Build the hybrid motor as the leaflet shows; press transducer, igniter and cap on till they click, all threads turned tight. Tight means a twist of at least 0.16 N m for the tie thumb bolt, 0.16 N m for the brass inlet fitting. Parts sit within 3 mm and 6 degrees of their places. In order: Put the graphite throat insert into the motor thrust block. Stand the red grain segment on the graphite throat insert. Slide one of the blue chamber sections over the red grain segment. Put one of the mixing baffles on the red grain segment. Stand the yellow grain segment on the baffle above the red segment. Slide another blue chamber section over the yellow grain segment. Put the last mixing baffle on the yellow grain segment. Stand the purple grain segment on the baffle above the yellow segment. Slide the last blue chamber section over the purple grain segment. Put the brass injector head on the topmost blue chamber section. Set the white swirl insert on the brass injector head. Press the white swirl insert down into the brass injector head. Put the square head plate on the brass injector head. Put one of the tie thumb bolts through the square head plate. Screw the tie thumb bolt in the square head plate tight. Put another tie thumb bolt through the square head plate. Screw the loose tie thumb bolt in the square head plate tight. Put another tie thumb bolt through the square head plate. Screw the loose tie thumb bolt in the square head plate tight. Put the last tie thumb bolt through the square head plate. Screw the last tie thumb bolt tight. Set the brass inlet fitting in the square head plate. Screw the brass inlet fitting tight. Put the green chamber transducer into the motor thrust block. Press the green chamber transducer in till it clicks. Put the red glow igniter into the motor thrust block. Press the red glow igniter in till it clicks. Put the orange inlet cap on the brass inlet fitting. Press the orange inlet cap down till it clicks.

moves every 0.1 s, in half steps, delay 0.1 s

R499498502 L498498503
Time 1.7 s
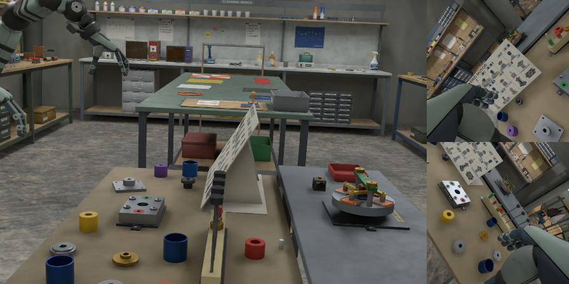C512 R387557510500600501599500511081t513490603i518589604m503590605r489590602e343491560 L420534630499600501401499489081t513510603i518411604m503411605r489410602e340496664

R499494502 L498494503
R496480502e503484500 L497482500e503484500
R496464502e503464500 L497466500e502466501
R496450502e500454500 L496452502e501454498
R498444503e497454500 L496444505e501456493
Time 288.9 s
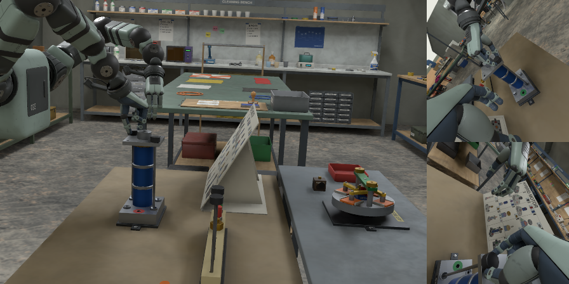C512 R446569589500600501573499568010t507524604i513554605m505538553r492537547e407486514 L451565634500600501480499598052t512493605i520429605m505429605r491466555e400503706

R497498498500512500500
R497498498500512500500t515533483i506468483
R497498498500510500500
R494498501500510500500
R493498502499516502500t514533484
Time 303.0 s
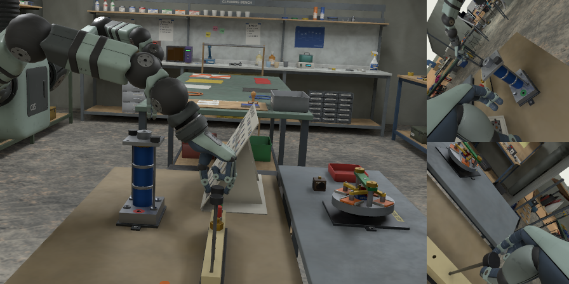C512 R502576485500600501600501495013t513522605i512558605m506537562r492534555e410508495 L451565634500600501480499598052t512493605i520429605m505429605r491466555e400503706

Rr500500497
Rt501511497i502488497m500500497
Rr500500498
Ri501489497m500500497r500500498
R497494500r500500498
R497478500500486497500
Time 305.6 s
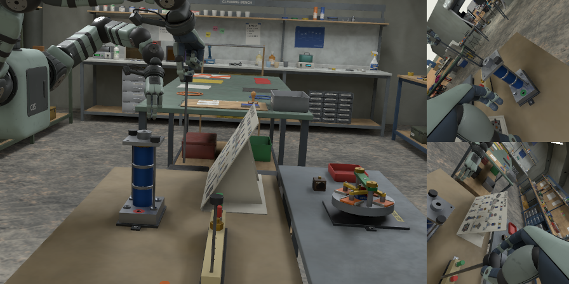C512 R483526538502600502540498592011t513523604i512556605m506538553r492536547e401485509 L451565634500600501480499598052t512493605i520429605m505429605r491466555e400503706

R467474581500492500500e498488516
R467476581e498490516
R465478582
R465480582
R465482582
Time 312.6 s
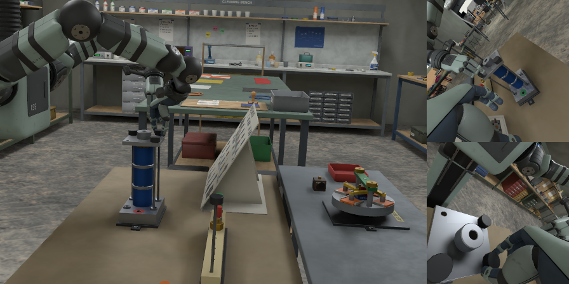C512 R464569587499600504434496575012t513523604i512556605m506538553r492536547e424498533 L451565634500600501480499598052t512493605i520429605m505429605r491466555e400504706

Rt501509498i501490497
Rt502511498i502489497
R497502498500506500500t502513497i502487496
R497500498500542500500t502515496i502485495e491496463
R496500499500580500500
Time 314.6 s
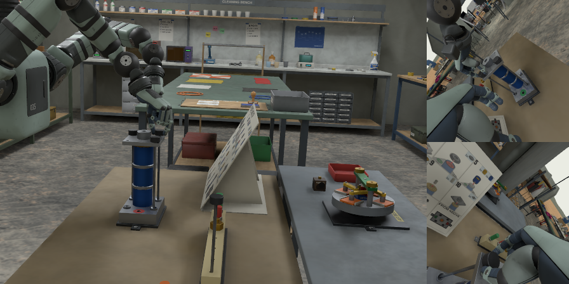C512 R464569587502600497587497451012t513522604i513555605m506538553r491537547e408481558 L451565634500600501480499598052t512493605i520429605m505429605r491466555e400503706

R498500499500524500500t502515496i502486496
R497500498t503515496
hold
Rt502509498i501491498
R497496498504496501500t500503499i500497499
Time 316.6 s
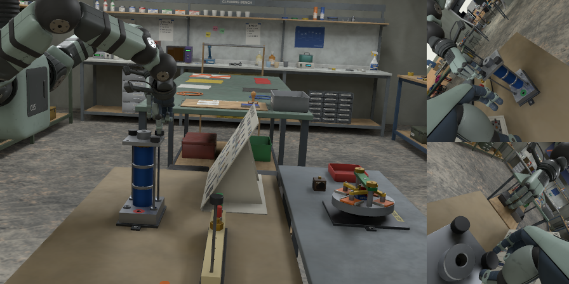C512 R464568587500600501499499600018t512518604i513560605m506536561r491534554e416494518 L451565634500600501480499598052t512493605i520429605m505429605r491466555e400504706

R496498499500394500500
R494498498500394500500
R494498498500394500500
R496500499497392500500
R496500499497394500500
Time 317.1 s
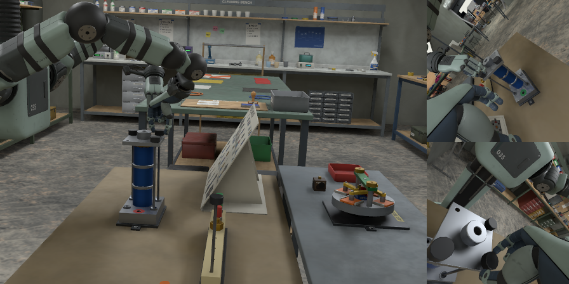C512 R464568587500600501412500547018t512518604i513560605m506537562r492534555e425499541 L451565634500600501480499598052t512493605i520429605m505429605r491466555e400504706

R496498499500394500500e502526591
R495498496500394500500
R495498496500400500500
R495498496498438499500
R497498498500478500500
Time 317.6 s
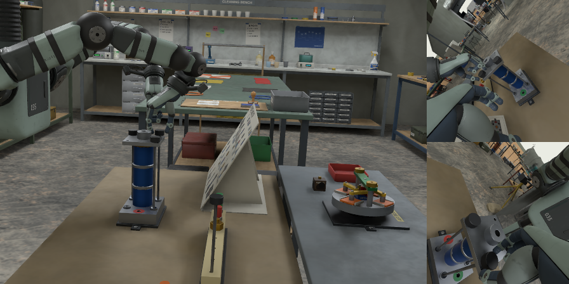C512 R464568588500600501410500457018t512518604i513560605m506537562r492534555e424504563 L451565634500600501480499598052t512493605i520429605m505429605r491466555e400503706

R498500496500498500500
hold
Rt500502500i499499500
R496500499500504500500t501505500i500495500
R497500498500506500500i500495500
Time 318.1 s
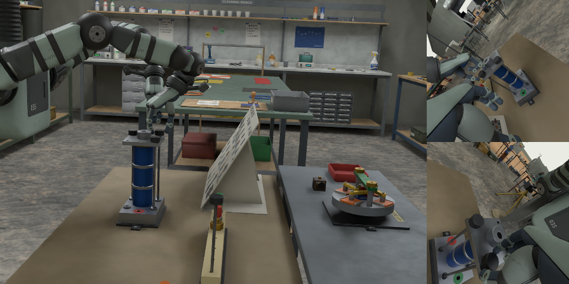C512 R464568587500600500411500454017t512519604i513560605m506537562r492534555e424504565 L451565634500600501480499598052t512493605i520429605m505429605r491466555e400503706

R498500496500508500500t500504500i500495500
R498500496500508500500t500503499i500496499
R497500498500508500500t501511497i502489497m500500498r500500498
R498500499500514500500t502518495i503482494m500500497
R498500499501546498500t502519494i503482493r500500497
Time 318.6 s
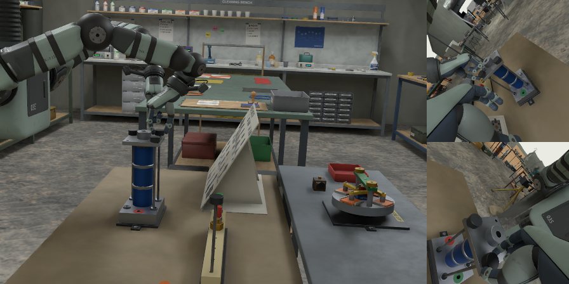C512 R464568587500600500408500461012t512522604i513556605m506537561r492534554e424504564 L451565634500600501480499598052t512493605i520429605m505429605r491466555e400503706

R497500498501582498500t502519494i503481493m500500497
R498498496503600500500r500500498
R498498496502606501500m500500497r500500498
R498498499500606500500t504518494r500500498
R498498499500604500500
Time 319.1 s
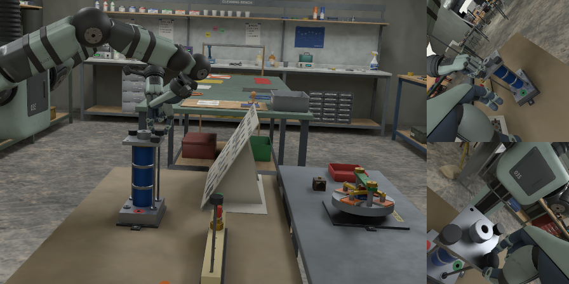C512 R464568587500600501407499538010t510524604i515556605m506537557r492534551e426502548 L451565634500600501480499598052t512493605i520429605m505429605r491466555e400503706

R498498499501604498500t506518494m500500498r500500498
R498498499501606498500
R498500496500606500500e471488408
R498500496500604500500m500501498r500501498
R498498499500604500500
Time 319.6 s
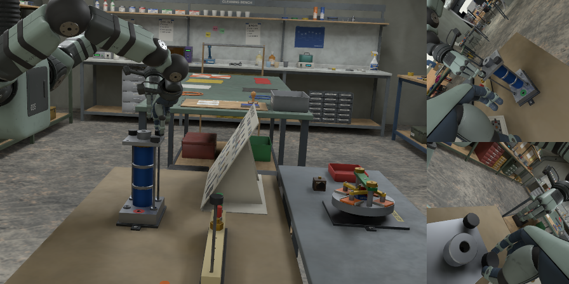C512 R464568587500600500478500598010t512524604i515556605m506537554r492534549e420496524 L451565634500600501480499598052t512493605i520429605m505429605r491466555e400504706

R498498499501606498500
R498500499500606497500e475482480
R498500499498604499500t505518494r500501499
R498500499500606500500
R498500499500606500500
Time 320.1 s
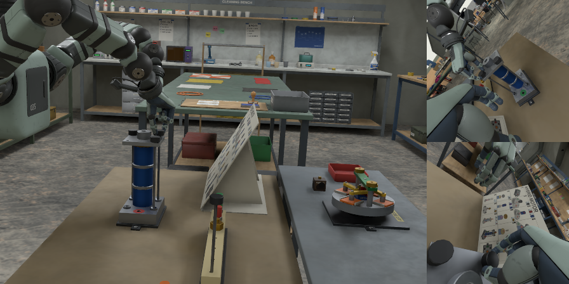C512 R464568587500600500560500580011t512524604i515556605m506538553r492535547e412491515 L451565634500600501480499598052t512493605i520429605m505429605r491466555e400504706

R497500498500606500500
R498500499500606500500
R498500499500606500500
R498500499501606498500
R498500499500606497500e507518620
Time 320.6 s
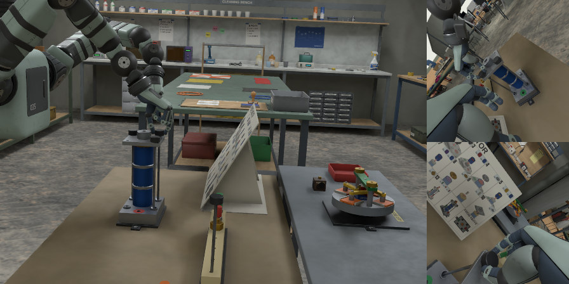C512 R464568587499600500599501487011t513523604i515556605m506538553r492536546e410481540 L451565634500600501480499598052t512493605i520429605m505429605r491466555e400503706

R498500499500600500500
R498500499500566500500e500520571
Rt505519494i501482494r500501500
hold
hold
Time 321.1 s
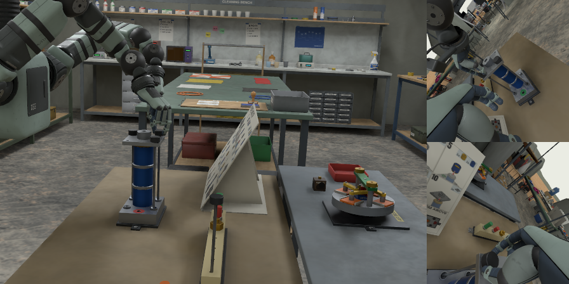C512 R464568587500600500576500435011t513523604i514555605m506538553r492536546e410485562 L451565635499600501480499598052t512493605i520429605m505429605r491466555e400503706

hold
hold
hold
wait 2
R500500500500498500500t501510498i501491498
R500500500500488500500t499500500i500499500
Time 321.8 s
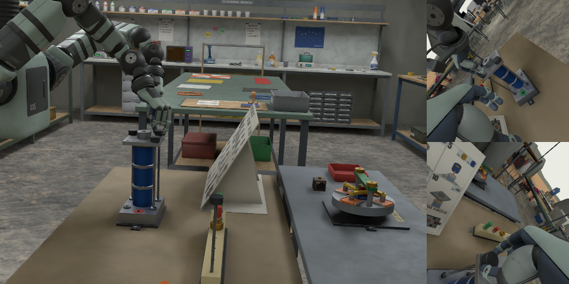C512 R464568587500600500576500435011t515523604i513555605m506538553r492537546e410485562 L451565634500600501480499598052t512493605i520429605m505429605r491466555e400503706

R500500497500452500500t500499500i500501500
R500500497500416500500
R498500496502398501500t501500500i500501500
R497500495502394501500t500499500
R497498498501392498500t499498500i500503500
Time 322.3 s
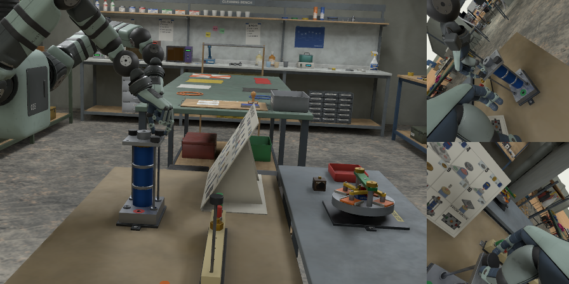C512 R464569588499600500598501482014t515521604i512557605m506538553r492537546e409481547 L451565635500600501480499598052t512493605i520429605m505429605r491466555e400503706

R498498499501392498500t499497500
R498498499502392501500m500499502r500499502
R498498499500392500500t498499500m500499505r500498505e517550414
R500498497501392498500r500498506
R500500497501392498500m499500505r500498505
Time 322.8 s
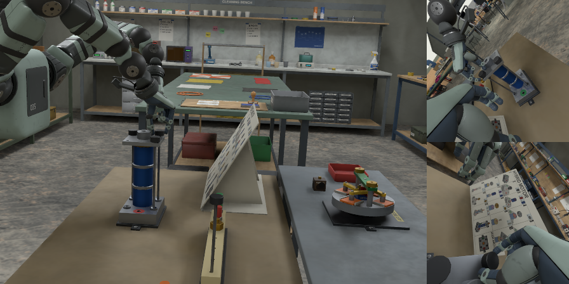C512 R464568588500600500570500571018t515518605i512560605m506537555r492535548e411488518 L451565634500600501480499598052t512493605i520429605m505429605r491466555e400503706

R498500499500392500500m499500505r500499504
R497498500500394500500r500500503
R497498500500394500500m500500502r500500502
R496500499500392500500m500500502
R496500499500392500500
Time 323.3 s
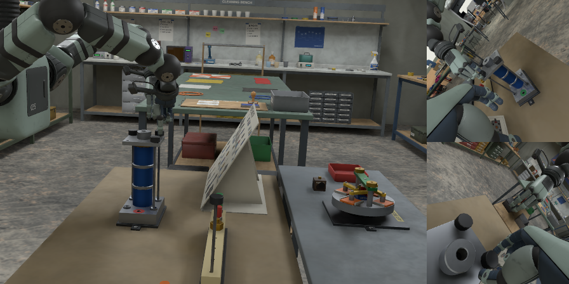C512 R464568587500600501480500598018t513518605i513560605m505536561r492534555e419495522 L451565634500600501480499598052t512493605i520429605m505429605r491466555e400503706

R496498499500394500500
R496498499499394502500
R496500499497394500500
R494500498498394499500
R495498496500394500500
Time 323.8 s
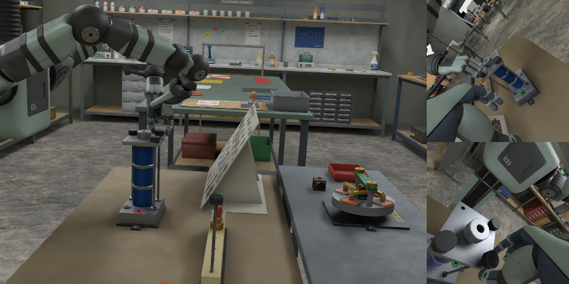C512 R464569588500600501407500538018t513518605i513560605m505536562r492534555e426501546 L451565634500600501480499598052t512493605i520429605m505429605r491466555e400503706

R495498496500394500500e495522580
R497500498499402502500
R497498498499438502500
R497498498500478500500
hold
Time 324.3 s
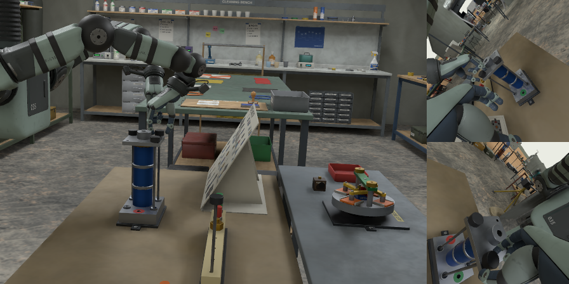C512 R464569588499600500411500455018t513518605i513560605m505536562r492534555e425505564 L451565635500600501480499598052t512493605i520429605m505429605r491466555e400503706

hold
R497500498500500500500
hold
R496498499500502500500t499504500i500497500
R494498498500506500500t499505500i500495500
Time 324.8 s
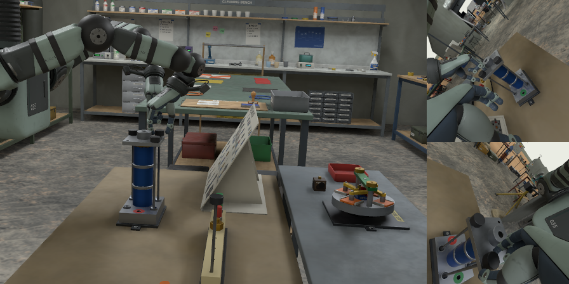C512 R464569587500600500411500454018t513518605i513560605m505536562r492534555e425505565 L451565634500600501480499598052t512493605i520429605m505429605r491466555e400503706

R494498498501508498500t500505500
R497498498501508498500t500504500i500495500
R497498498500506500500t501506498i501494498m500500499
R497500498500506500500t501514496i502487496m500500497r500500498
R497500498500528500500t502520493i503481493
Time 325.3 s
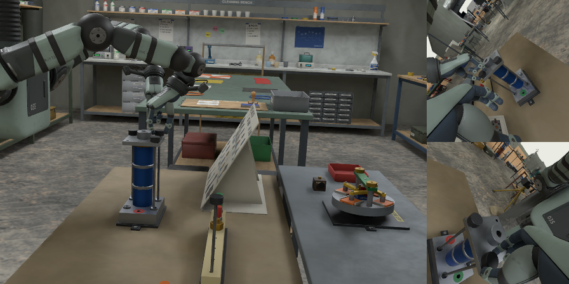C512 R464568588500600501409500459012t512522605i513557606m505536562r492534555e425505564 L451565634500600501480499598052t512493605i520429605m505429605r491466555e400503706

R497498498500568500500t502519494m500500497r500500497
R497498498501596498500t503519494m500500497
R498498496501604498500t503516495i502485495r500500498
R497498498500604500500t502510498i501491498m500500497r500500498
R497498498502606501500t503512497i501489497r500500498
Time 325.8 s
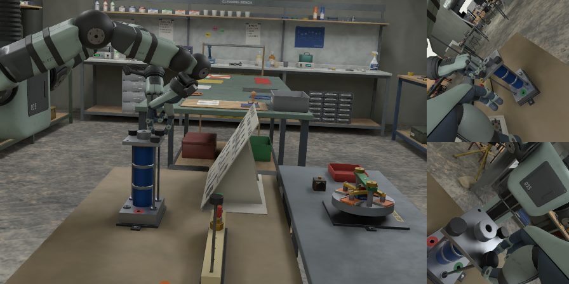C512 R464569588500600501402500519010t511523604i513556605m505536558r492534552e426502551 L451565634500600501480499598052t512493605i520429605m505429605r491466555e400503706

R497498498501606498500t503514496i502487496m500500497r500500498
R497498498501604498500t503513497i501489497r500500498
R497498498500604500500t503511497i501491498m500500498r500501498e472488406
R497498498500604500500t503513497i501489497m500501498
R497498498501604498500t503515496i502487497r500501499
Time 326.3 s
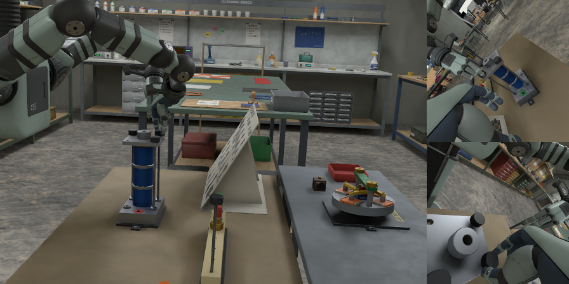C512 R464568588500600500451500587011t511523604i513556605m505536554r492534549e421496527 L451565634500600501480499598052t512493605i520429605m505429605r491466555e400504706

R496498499501606498500t504516495i503484495r500501499
R496500499501606498500t504518494i503482494
R497500500500604500500t504519494i503481494
R497500500500604500500r500501499
R496500502500606500500t504518494e491464554
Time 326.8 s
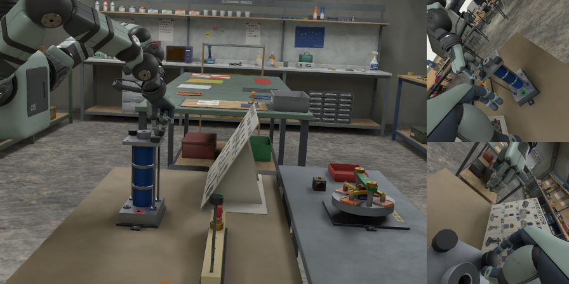C512 R464568587500600500552500585010t512524604i513556605m505537553r492535547e412491515 L451565634500600501480499598052t512493605i520429605m505429605r491466555e400504706

R496500502500606500500
R496500502500604500500
R496500502498606499500
R497500500498606499500
R499500502500606500500
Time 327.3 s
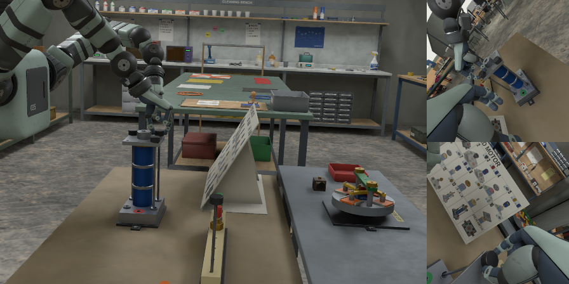C512 R464568587500600501600500506011t512524604i513556605m505537553r492536547e409481537 L451565634500600501480499598052t512493605i520429605m505429605r491466555e400504706

R499500502500606500500
R497500500500584500500e510530590
R497500500500544500500
R497500500
hold
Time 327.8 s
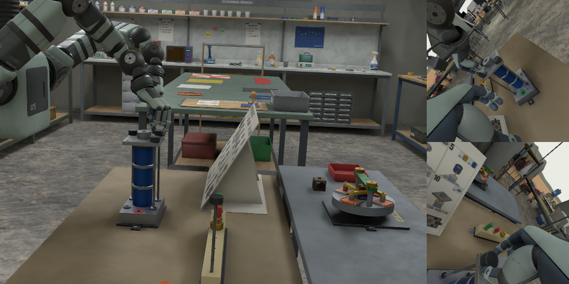C512 R464568587500600500577500436011t512523604i513556605m505537553r492536547e411485561 L451565635500600501480499598052t512493605i520429605m505429605r491466555e400503706

hold
Rt503513496i502488496m500501500
Rt502508498i501493498
Rt502509498i501492498
R497500500t503511497i502489497
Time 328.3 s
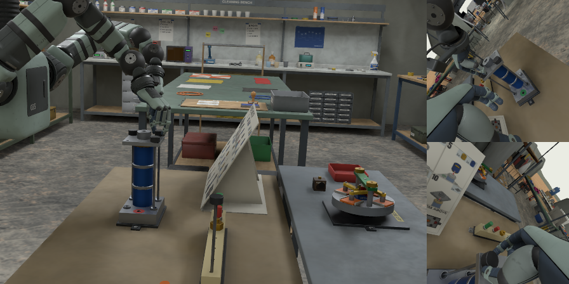C512 R463568587500600500576500435012t512523604i512556605m505538553r492536547e410485562 L451565634500600501480499598052t512493605i520429605m505429605r491466555e400503706

Rt503513496i502487496
Rt503515495i502485495
Rt503517495i503483495
Rt502513496i502486496
R497498500500496500500t501504499i501495499
R497498500500488500500t500499500i500501500
R498498499500452500500
R498500499500416500500t500499500
R497498495500398500500t500499500i500501500
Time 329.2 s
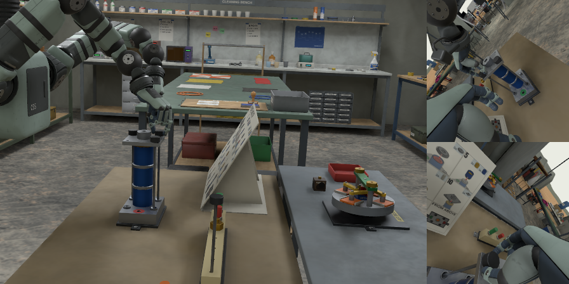C512 R464568588500600500589500455014t512522604i512559605m505538553r492536547e410483558 L451565635500600501480499598052t512493605i520429605m505429605r491466555e400503706

R497498495500394500500t500497500i500502500
R497498498502392501500e510518368
R498500499502394501500
R500500500500392500500t500498500m500499502r500499502
R498500499500392500500m500499504r500499504
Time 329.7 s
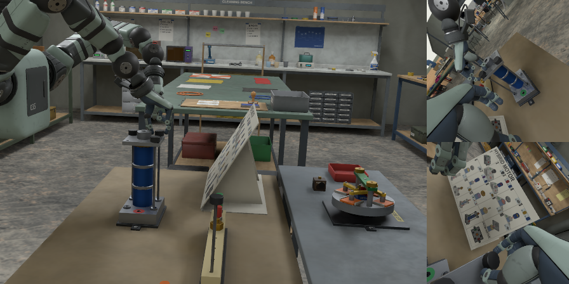C512 R463568588499600500592500539017t512520604i512560605m505538553r492536547e410484526 L451565634500600501480499598052t512493605i520429605m505429605r491466555e400503706

R498498499501392498500m500498506r500499504
R498498499501392498500m500499506r500499505
R498498499501392498500m500500505r500499504
R497498500500394500500r500499504
R497500500498392499500m500500502
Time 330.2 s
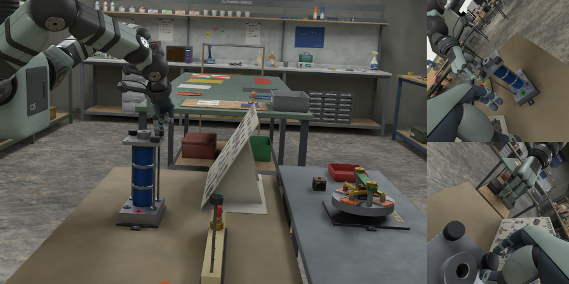C512 R464568587500600501509499600018t512519604i512561605m505536560r492534553e415493516 L451565634500600501480499598052t512493605i520429605m505429605r491466555e400503706

R497500500498392499500
R496498499500394500500m500500501r500500501
R496498499499394502500
R496500499499394502500
R496500499500394500500
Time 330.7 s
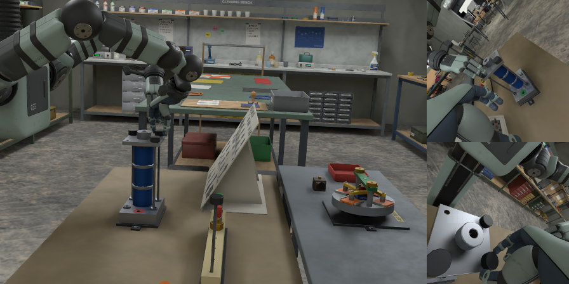C512 R464568588501600501429500570018t512519604i512561605m505536562r492534555e424498536 L451565634500600501480499598052t512493605i520429605m505429605r491466555e400503706

R494498498500394500500
R495498496500394500500e500526590
R495498496498394499500
R494498498497400500500
R497498498499436502500
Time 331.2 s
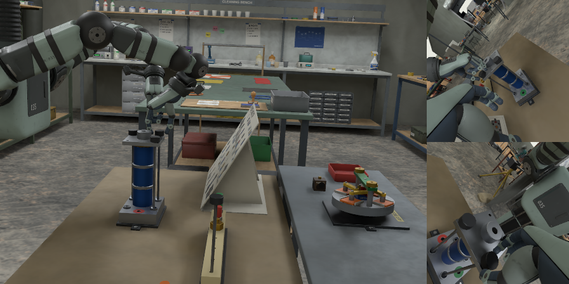C512 R464569588500600501404501471018t512519604i512561605m505536562r492534555e425503560 L451565634500600501480499598052t512493605i520429605m505429605r491466555e400503706

hold
hold
hold
hold
hold
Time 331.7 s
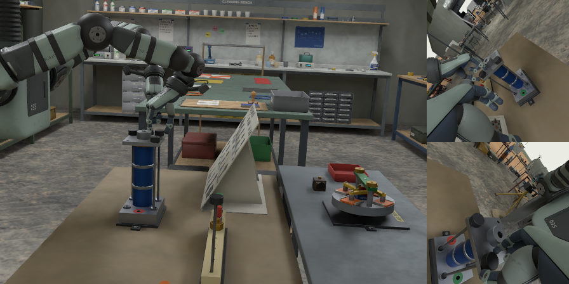C512 R464569587499600501411500454018t512519604i512561605m505536562r492534555e424504565 L451565634500600501480499598052t512493605i520429605m505429605r491466555e400503706

R494498498
hold
R495498496
hold
hold
R498500499501502498500t501501500i500498500
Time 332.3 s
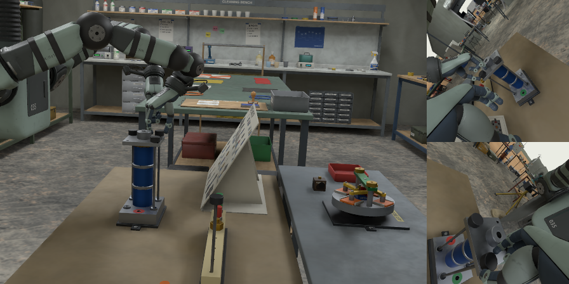C512 R463568587499600501411500454018t512519604i512561605m505536562r492534555e424504565 L451565634500600501480499598052t512493605i520429605m505429605r491466555e400503706

R501500498501506498500t501504500i500495500
R500500497500508500500
R497500498500508500500i500495500
R497498498500508500500t500499500i500499500
R497498498500514500500t500506499i501492498r500500499
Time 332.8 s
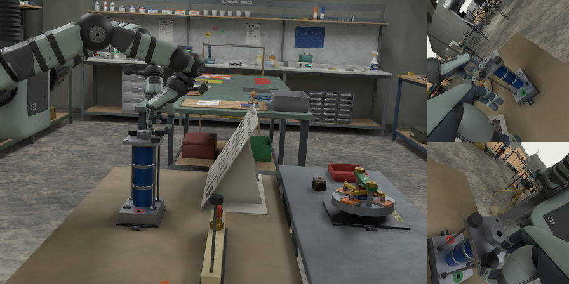C512 R464569588500600501409500458013t513521604i512557606m505536562r492534555e424504564 L451565634500600501480499598052t512493605i520429605m505429605r491466555e400503706

R497498498500546500500t501514496i502485495m500500498r500500497
R497500498501582498500t502519494i503481493m500500497
R498500496501602498500t502515495i502485495
R498498496500606500500t502510498i501491498m500500497r500500498
R498498496500604500500t503511497i502489497r500500498
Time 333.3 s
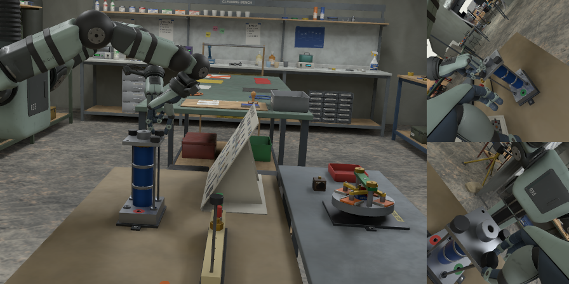C512 R464569588500600501400500500011t512523604i513555605m505536560r492534553e426502553 L451565635500600501480499598052t512493605i520429605m505429605r491466555e400503706

R497498498500604500500t504514497i502487496m500500497r500500498
R497498498503606500500t504516496i502484495r500500498
R497498498503606500500t505518495i503483494m500500497r500500498
R495498496500606500500t504519494i503482494r500500498
R495498496500606500500m500500498r500501498
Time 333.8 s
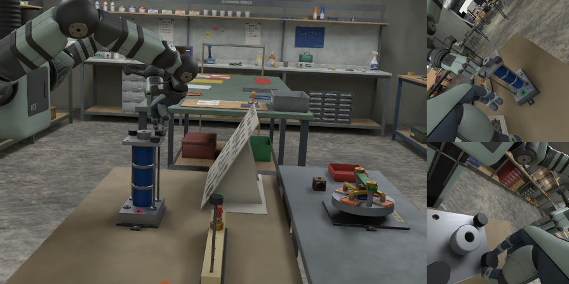C512 R464569588500600501451500587011t511523604i513555605m505537556r492534550e422496529 L451565634499600501480499598052t512493605i520429605m505429605r491466555e400503706

R494498498501606498500m500501498e467488435
R494498498501606498500
R494500498500606500500
R496500499500606500500t505518495r500501499
R494498501500604500500
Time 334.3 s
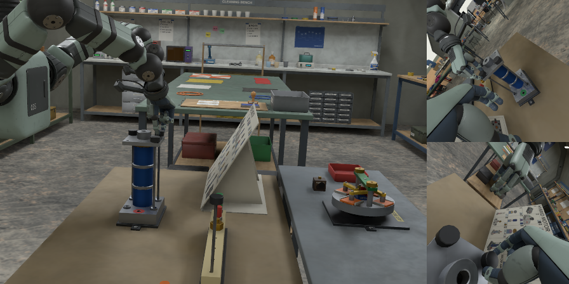C512 R464569587500600500535499594011t511524604i512556605m505537553r492535548e413491515 L451565634500600501480499598052t512493605i520429605m505429605r491466555e400503706

R494500501500604500500
R494500501500606500500e495464596
R494500501498606499500
R496500502498606499500
R496500502498606499500
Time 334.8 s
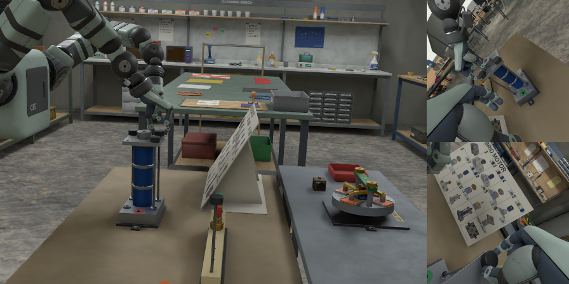C512 R464568587499600501597500525010t512524604i512556605m505538553r492536547e410482534 L451565634500600501480499598052t512493605i520429605m505429605r491466555e400503706

R496500502501606498500
R496500502501598498500
R496500502500564500500
R496500502500526500500
R497500500
